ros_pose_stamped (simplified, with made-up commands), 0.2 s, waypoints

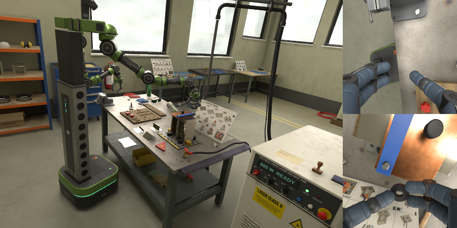R 549 -764 1018, -2 2 -100, -20 98 2, 15, tips 0 -16 128, 12 16 130, -12 16 130. L 444 160 972, -26 13 -96, 85 -43 -29, 30, tips 0 24 146, 12 -23 147, -12 -23 147. Base. Camera -952 -1634 1617, 75 55 -36, 62 -78 10
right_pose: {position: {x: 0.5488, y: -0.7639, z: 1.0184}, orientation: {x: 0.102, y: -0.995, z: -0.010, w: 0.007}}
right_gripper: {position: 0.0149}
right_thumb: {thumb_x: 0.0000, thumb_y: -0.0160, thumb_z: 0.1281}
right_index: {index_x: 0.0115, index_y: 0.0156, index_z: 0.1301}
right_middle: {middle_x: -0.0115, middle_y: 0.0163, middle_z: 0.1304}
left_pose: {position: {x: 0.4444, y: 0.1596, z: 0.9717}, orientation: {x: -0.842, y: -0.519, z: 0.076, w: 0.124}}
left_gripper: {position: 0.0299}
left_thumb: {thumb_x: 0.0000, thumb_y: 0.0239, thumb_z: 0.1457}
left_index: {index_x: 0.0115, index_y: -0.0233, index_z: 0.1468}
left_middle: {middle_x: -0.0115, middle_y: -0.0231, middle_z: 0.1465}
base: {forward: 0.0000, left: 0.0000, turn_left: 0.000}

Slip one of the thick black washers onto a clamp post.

right_pose: {position: {x: 0.5429, y: -0.7851, z: 1.0201}, orientation: {x: 0.102, y: -0.995, z: -0.001, w: 0.003}}
right_gripper: {position: 0.0001}
right_thumb: {thumb_x: 0.0000, thumb_y: -0.0071, thumb_z: 0.1231}
right_index: {index_x: 0.0115, index_y: 0.0089, index_z: 0.1271}
right_middle: {middle_x: -0.0115, middle_y: 0.0098, middle_z: 0.1270}
left_pose: {position: {x: 0.4443, y: 0.1599, z: 0.9716}, orientation: {x: -0.843, y: -0.518, z: 0.077, w: 0.124}}
left_gripper: {position: 0.0303}
left_thumb: {thumb_x: 0.0000, thumb_y: 0.0238, thumb_z: 0.1458}
left_index: {index_x: 0.0115, index_y: -0.0234, index_z: 0.1470}
left_middle: {middle_x: -0.0115, middle_y: -0.0230, middle_z: 0.1462}
base: {forward: 0.0000, left: -0.0001, turn_left: 0.000}
